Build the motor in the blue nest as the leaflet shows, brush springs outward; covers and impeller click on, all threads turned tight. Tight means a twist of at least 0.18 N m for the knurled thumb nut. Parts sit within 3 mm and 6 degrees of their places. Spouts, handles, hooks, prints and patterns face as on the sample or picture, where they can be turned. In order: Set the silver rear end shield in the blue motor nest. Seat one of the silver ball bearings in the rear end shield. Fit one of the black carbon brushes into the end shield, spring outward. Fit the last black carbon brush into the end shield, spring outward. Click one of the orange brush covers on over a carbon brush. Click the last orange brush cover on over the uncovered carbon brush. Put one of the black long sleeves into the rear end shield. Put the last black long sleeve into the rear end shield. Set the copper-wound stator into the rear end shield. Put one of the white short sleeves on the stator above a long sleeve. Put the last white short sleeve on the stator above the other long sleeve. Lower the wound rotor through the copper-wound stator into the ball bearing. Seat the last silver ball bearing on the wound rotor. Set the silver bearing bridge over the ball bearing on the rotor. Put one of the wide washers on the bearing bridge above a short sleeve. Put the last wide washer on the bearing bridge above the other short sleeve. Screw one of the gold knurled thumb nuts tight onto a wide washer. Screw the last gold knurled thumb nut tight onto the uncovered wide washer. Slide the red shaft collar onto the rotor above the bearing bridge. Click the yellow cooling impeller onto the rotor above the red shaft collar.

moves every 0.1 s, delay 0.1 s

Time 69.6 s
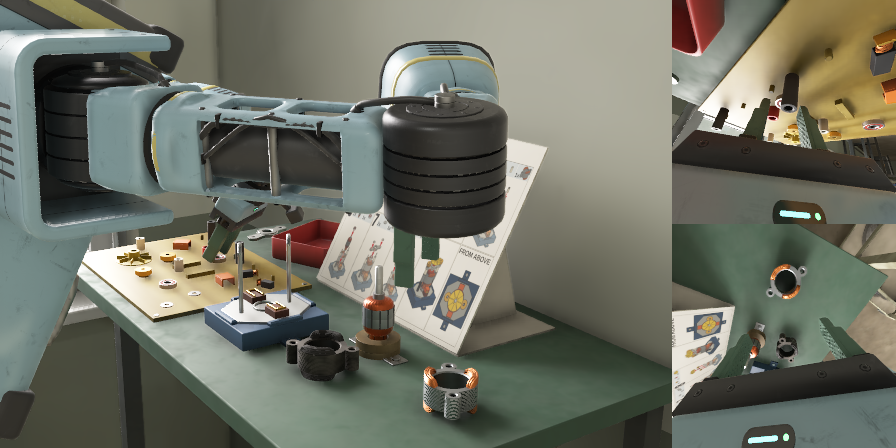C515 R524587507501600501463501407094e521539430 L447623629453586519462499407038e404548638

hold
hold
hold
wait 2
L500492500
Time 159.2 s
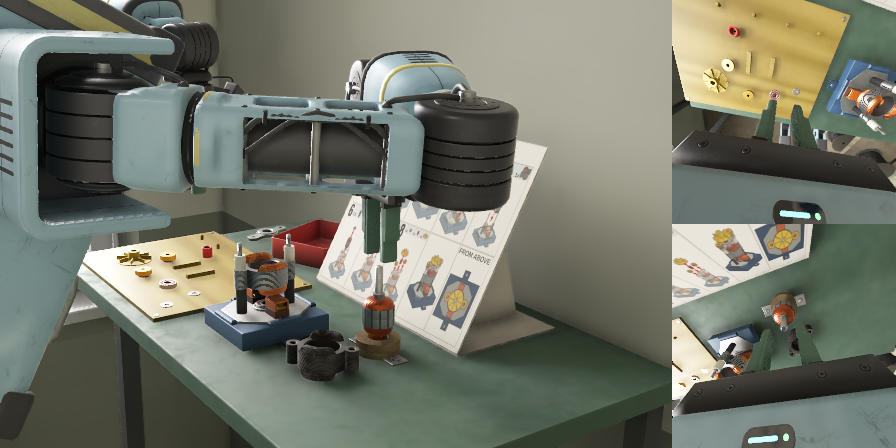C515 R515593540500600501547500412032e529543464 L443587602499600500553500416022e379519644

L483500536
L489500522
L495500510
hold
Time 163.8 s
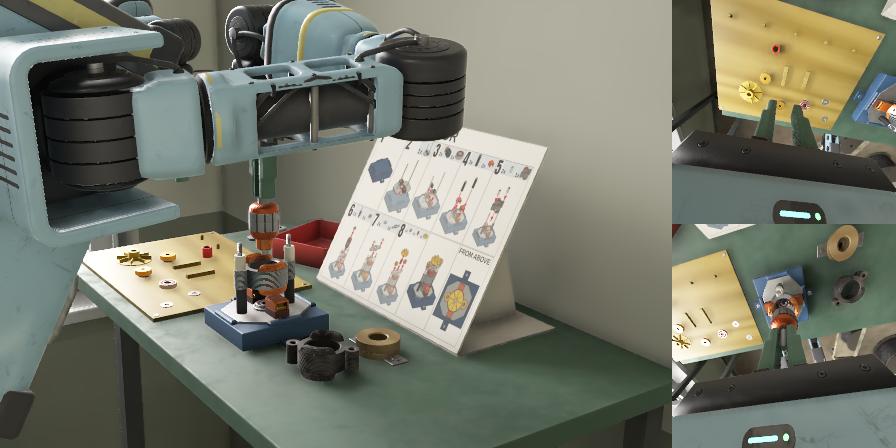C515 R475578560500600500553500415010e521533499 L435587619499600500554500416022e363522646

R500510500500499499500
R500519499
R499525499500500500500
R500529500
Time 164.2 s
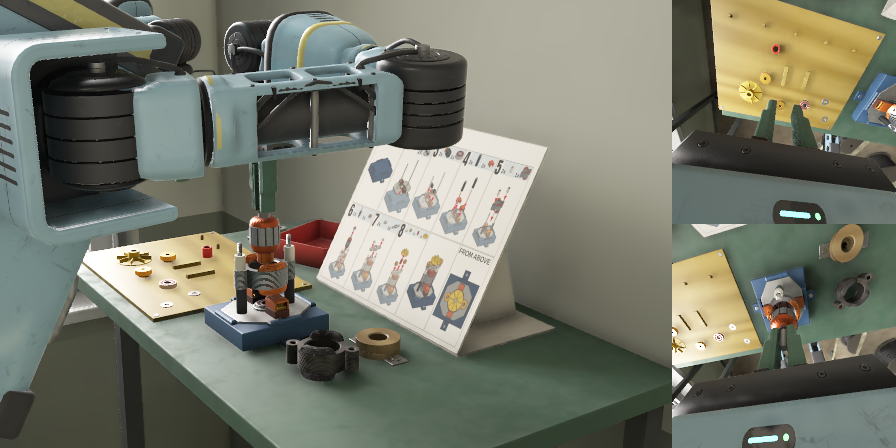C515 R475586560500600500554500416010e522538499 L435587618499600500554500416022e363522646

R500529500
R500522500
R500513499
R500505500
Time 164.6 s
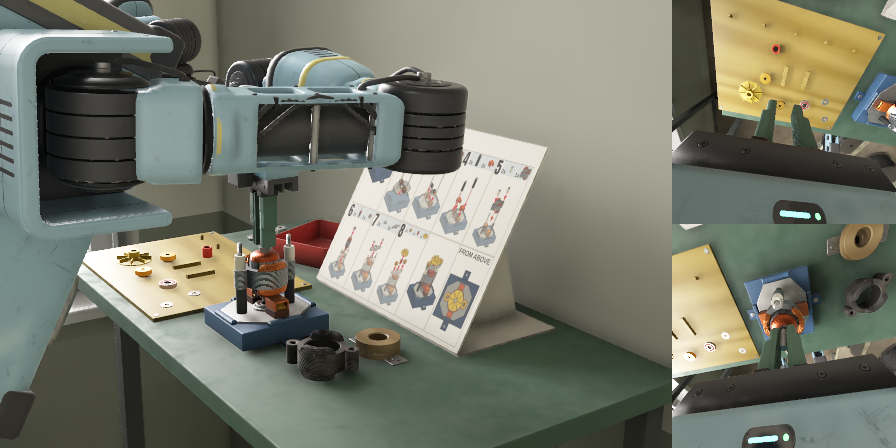C515 R475597560500600500554500416010e522544499 L435587619499600500554500416022e363522646

hold
hold
hold
R500503499
R500508499e501502498
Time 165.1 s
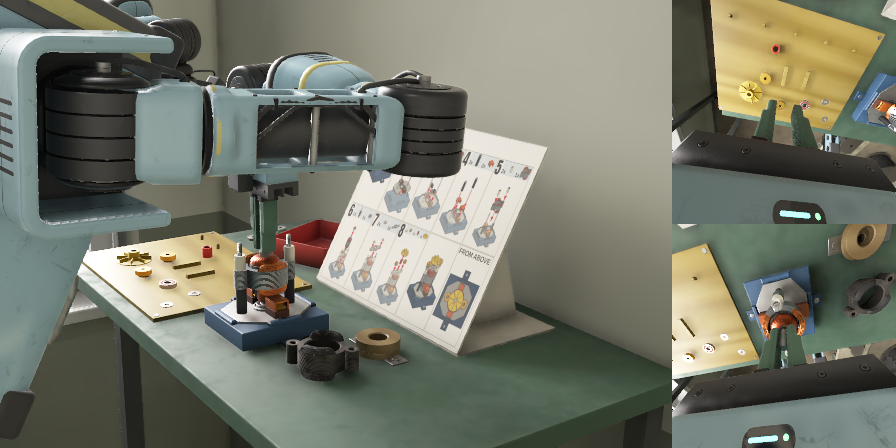C515 R475598560500600500554500416010e522544499 L435587618499600500554500416022e363522646

R500511499e501503498
R501515499499500500500e499506501
Re499508501
R501516498
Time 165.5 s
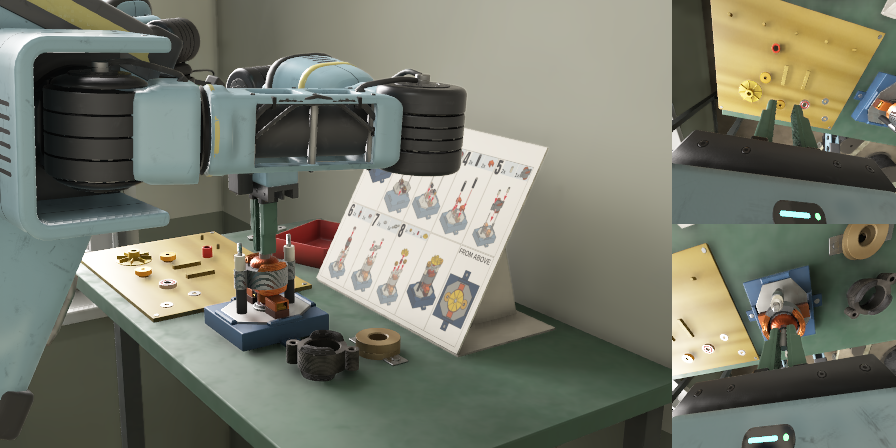C515 R475598560500600500554500416010e522544498 L434587618499600500554500416022e363522646

hold
hold
R500508499
R500502500500500500500
R500501500
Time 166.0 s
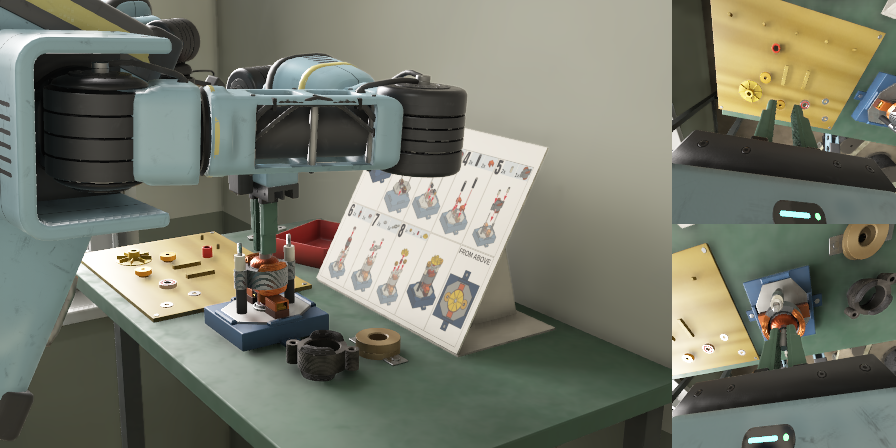C515 R475598560500600501554500416010e522544498 L435587618499600500554500416022e363522646

R500501500500500500512
hold
R500501500
hold
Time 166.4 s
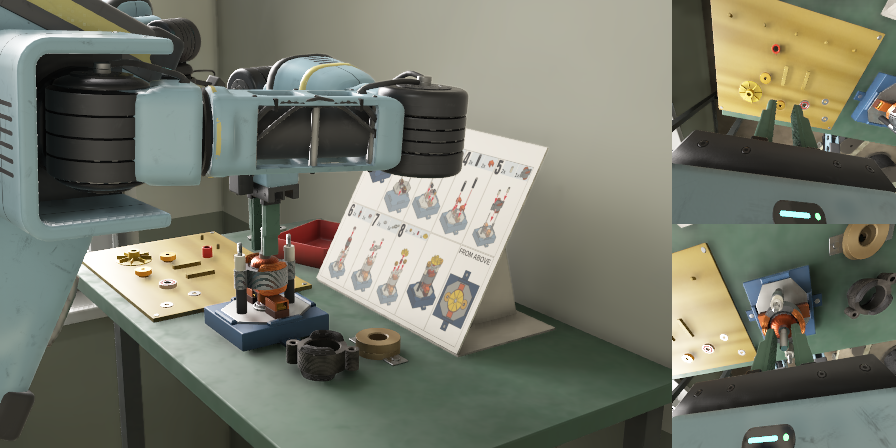C515 R475598560500600501554500416022e522544498 L435587618499600500554500416022e363522646

L500501500500500500517
L500502498
R500498500 L499506493500501500500
R500490500 L498519479500502500500
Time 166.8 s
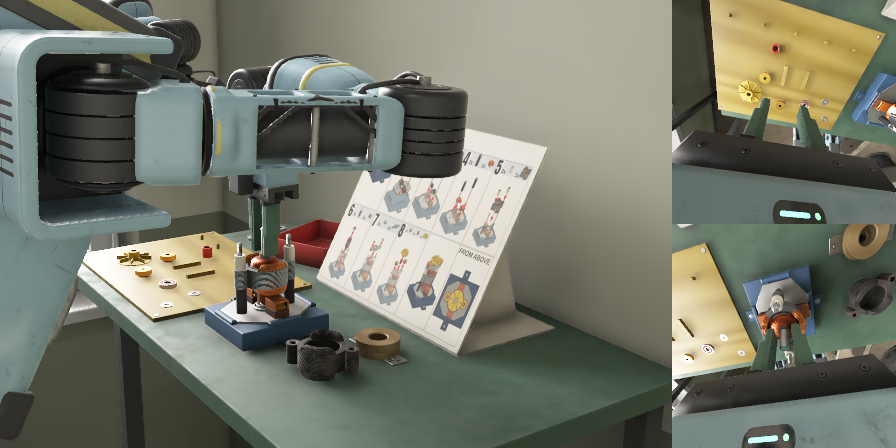C515 R475598560500600501554500416022e522544498 L435588617499600500553500415039e364523646

R501479499 L497532465500504500500
R506469494 L497545456500504500500e530512501
R512466487 L497551455500504500500
R523476475 L497547467500503500500
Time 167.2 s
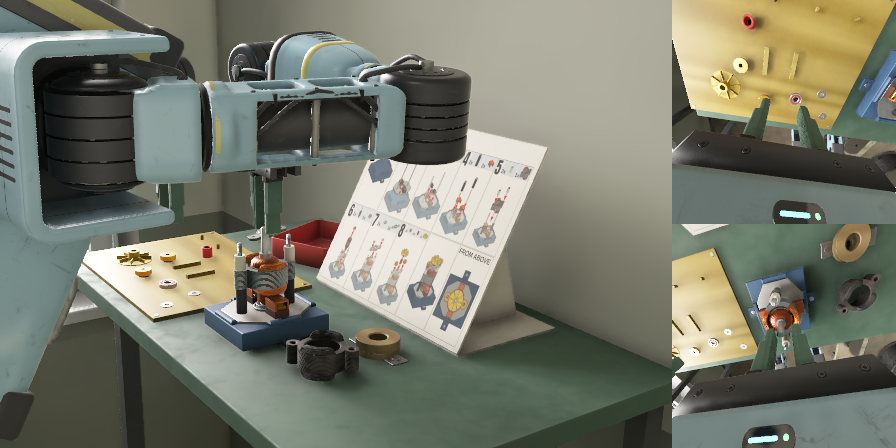C515 R478586557500600501554501416022e523538495 L433606601499600500548501413039e376528646

R533490464e514493451 L498537482499502500500
R539498457 L499522493
R541500455500501500500 L500509498
R541500454 L500503500
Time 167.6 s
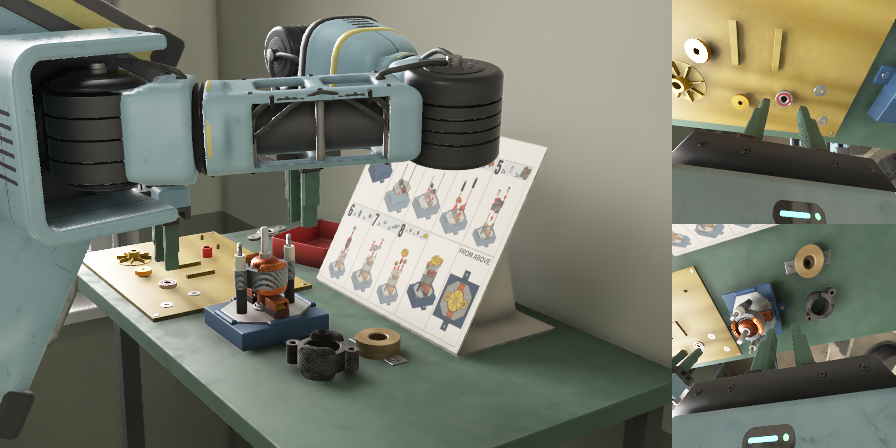C515 R494584540500600501554501416022e528537471 L433617596499600500547500412039e381534646

R542500455
R542501455e493499440
R542501455
R539500457
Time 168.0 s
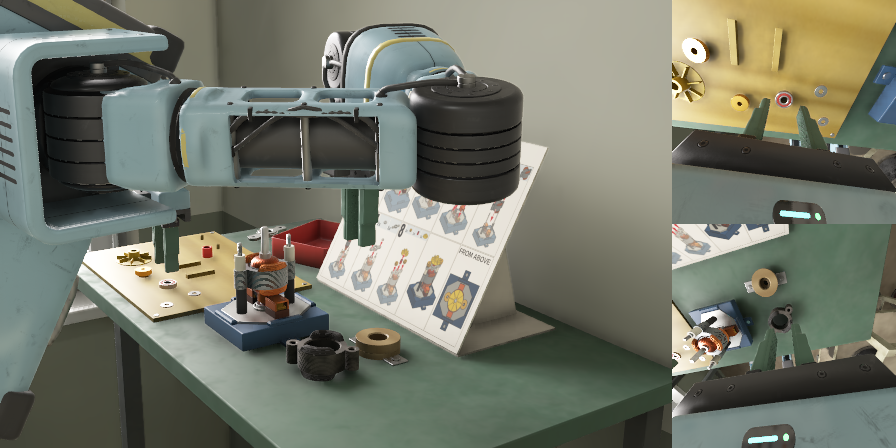C515 R512584521500600501553501415022e526537445 L433617596499600499547500412039e381534646

R536501460
R526506472500501500500
R516510483
R507508493
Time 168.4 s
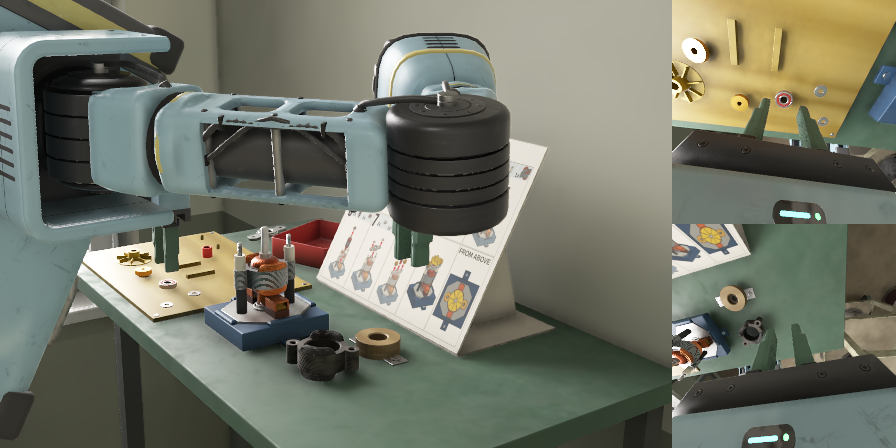C515 R524586508500600501553501415022e521539430 L433617596499600500547500412039e381534646

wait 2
R500500500
hold
L500503500
L500507500
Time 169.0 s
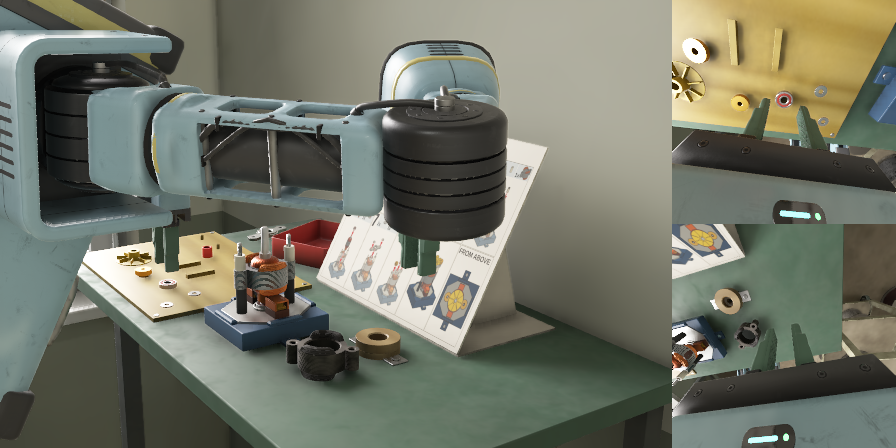C515 R524587507501600501553500415022e521539430 L433617596499600500547500412039e381534646

L500513500
L500516500
L499514500
L500509500
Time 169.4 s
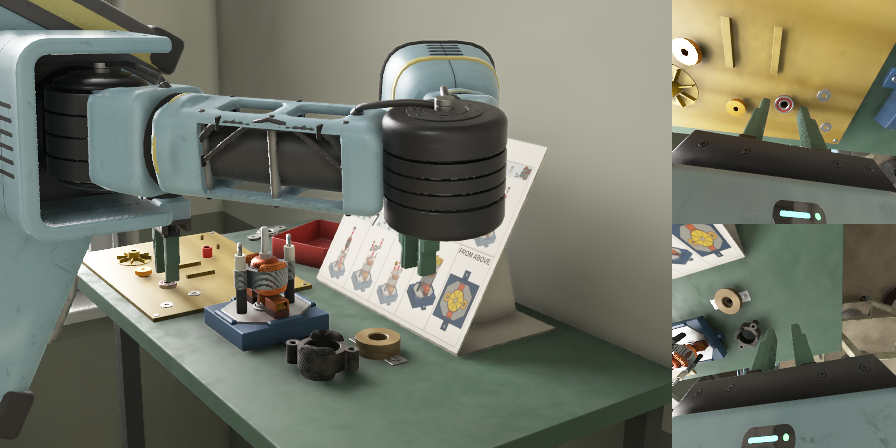C515 R524587507501600501552500415022e521539430 L433622596499600499547500412039e382538646

L500505500
hold
hold
L500500500500500500477
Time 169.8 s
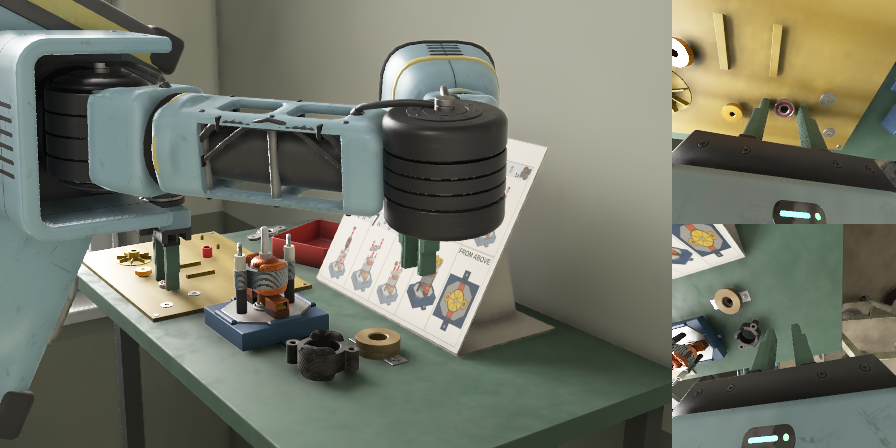C515 R524587507501600501552500415022e521539430 L433624596499600500547500412039e382539646

hold
hold
hold
hold
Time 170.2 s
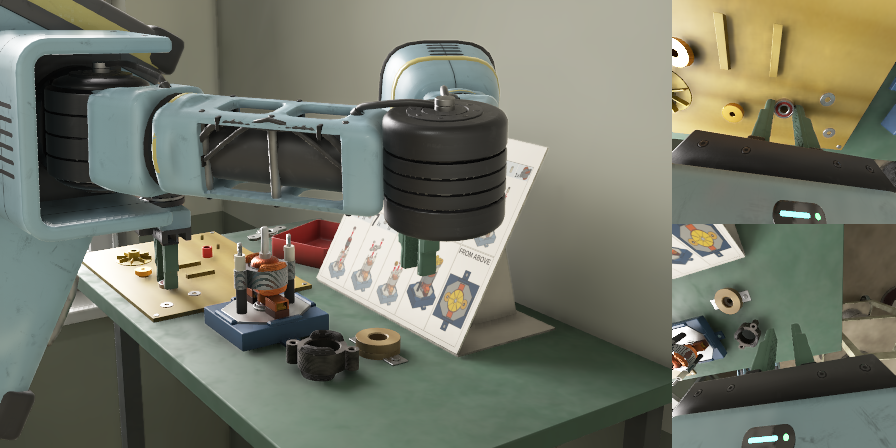C515 R524587507501600501553500415022e521539430 L433624596499600500547500412026e382539646

hold
L500494500
L500486500
L502473498e498483500
L505463495e501476499
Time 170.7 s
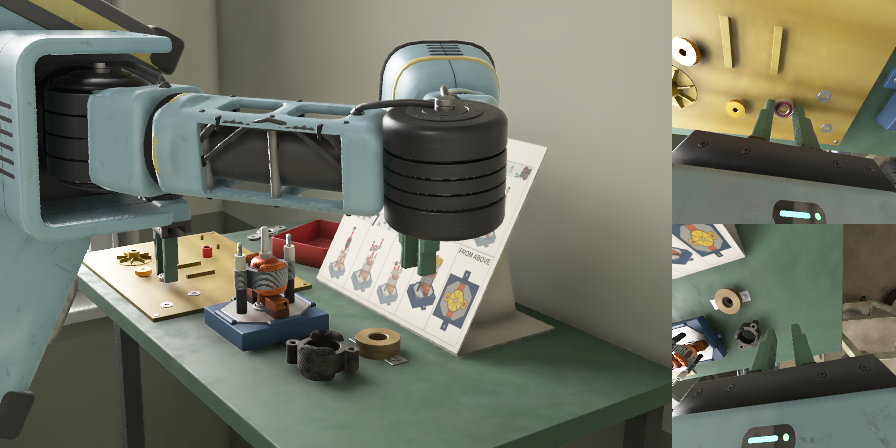C515 R524587507501600501553500415022e521539430 L433618596499600500547500412026e381535646

L514455487500499500500e513474495
L523452479e527473491
L532450471500498500500e538470484
L538453466500498500500e544470479
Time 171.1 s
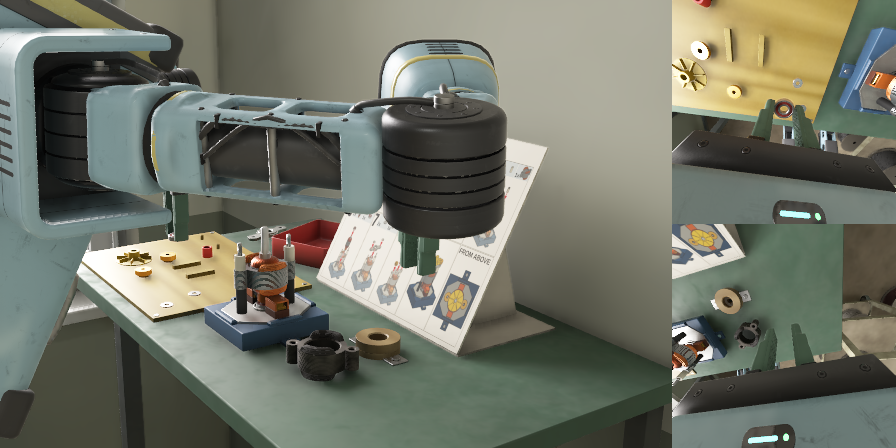C515 R524587507501600501552500415022e521539430 L440601589499600500548501412026e387527644

L540461464500498500500
L540470463500498500500
L540482463500498500500
L540493464500498500500
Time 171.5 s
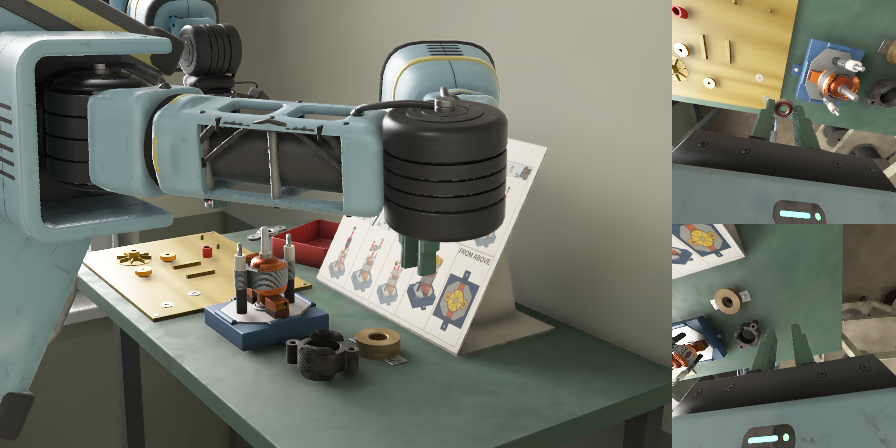C515 R524587507501600501552500415022e521539430 L459585572498600501551501414026e411516630

L537499467499498500500e538499469
L532501472499498499500
L522506481500498499500
L513510489
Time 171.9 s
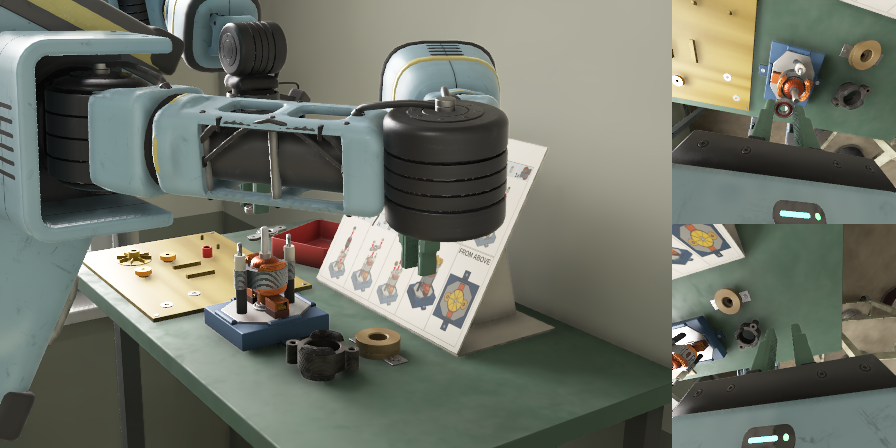C515 R524587507501600501552500415022e521539430 L473586560498600501554501416026e425516619

L506508495
hold
hold
hold
L500503501
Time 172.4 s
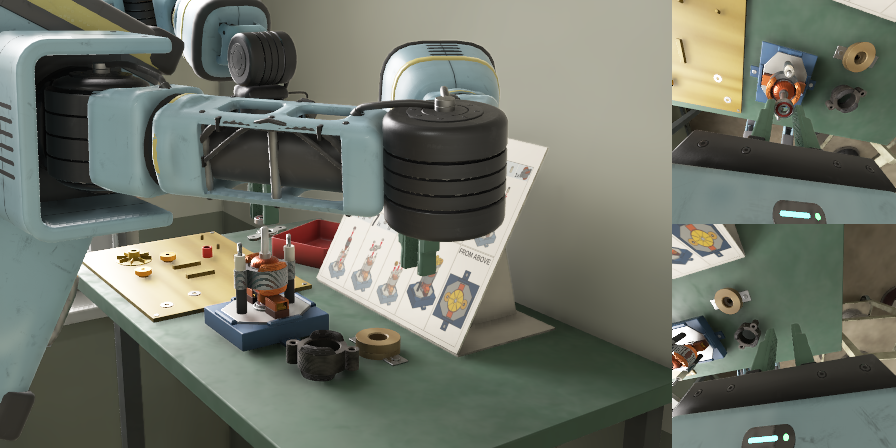C515 R524587507501600501553500415022e521539430 L474588559499600500554501416026e427518617

L500506501
L500507500
L500506500
L500504500
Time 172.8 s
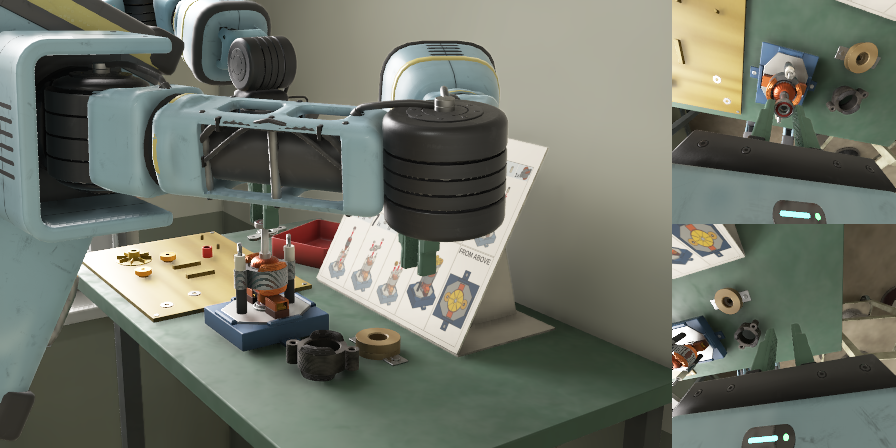C515 R524587507501600501552500415022e521539430 L474590559499600501554501416026e427519617

hold
hold
hold
L500507500
L500514500
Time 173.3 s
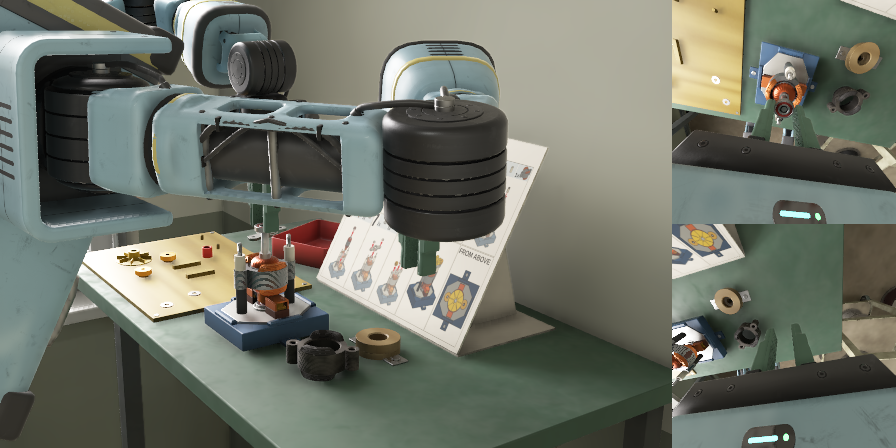C515 R524587507501600501552500415022e521539430 L474591559499600501554501416026e427520618

L500518500
L500517500
L500511500
hold
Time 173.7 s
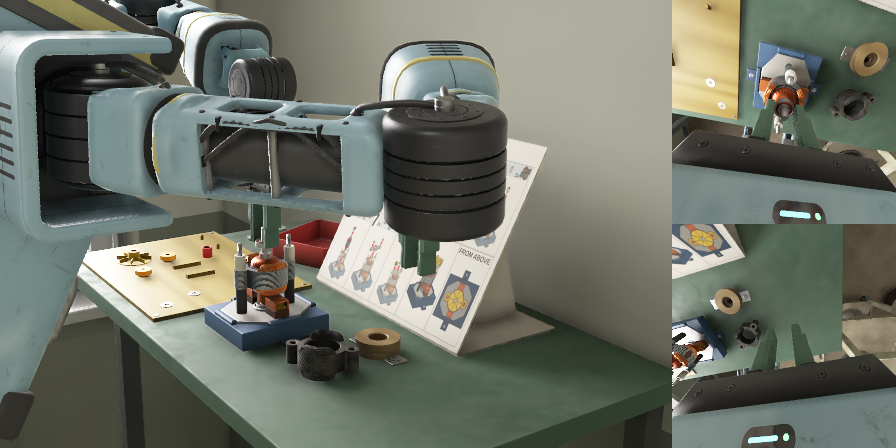C515 R524587507501600501552500415022e521539430 L474596559499600501554501416026e428523618

L499505500500500501500
hold
L500504500500500501510
L500504500500500500508
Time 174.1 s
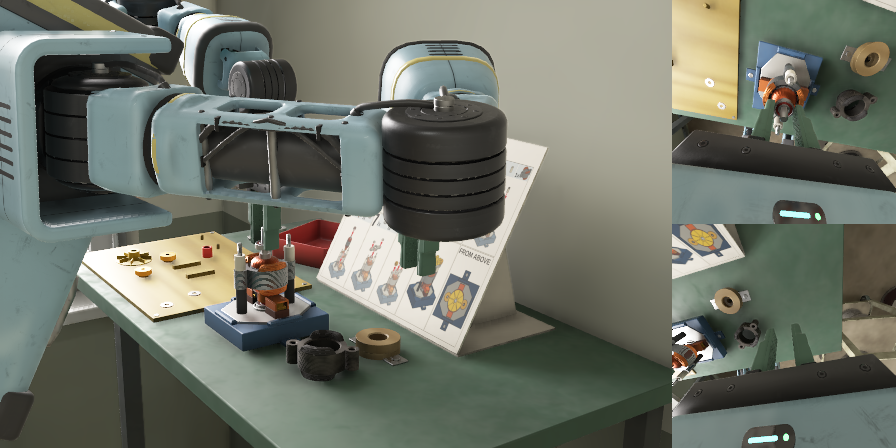C515 R524587507501600501552500415022e521539430 L474597559499600501554501416026e428523617

L500500500
L500494500
L500490500e498492500
L501492500500500499500e498492500
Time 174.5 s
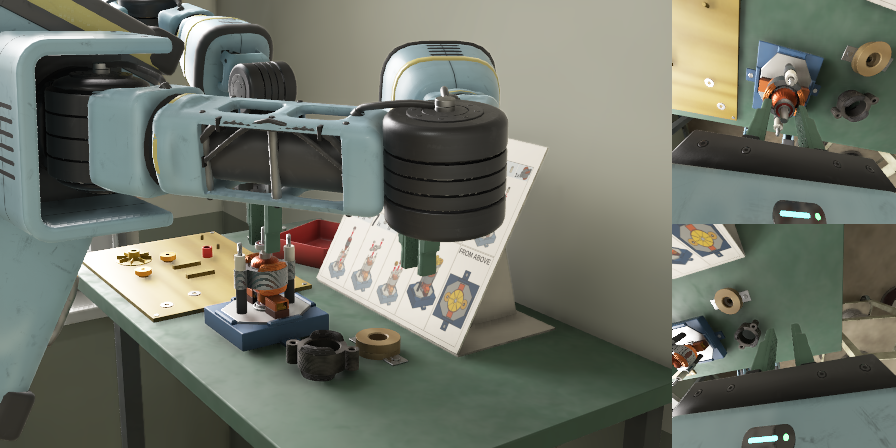C515 R524587507501600501553500415022e521539430 L474596559499600501554501416034e428522617

L500495500
hold
L500499500
hold
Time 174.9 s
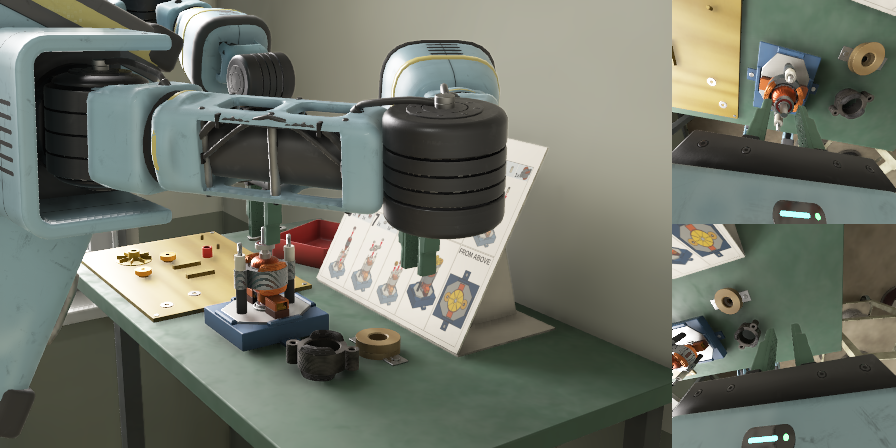C515 R524587507501600501553500415022e521539430 L474594559499600501554501416034e428521618

L500500500500500500479
L500500500
hold
hold
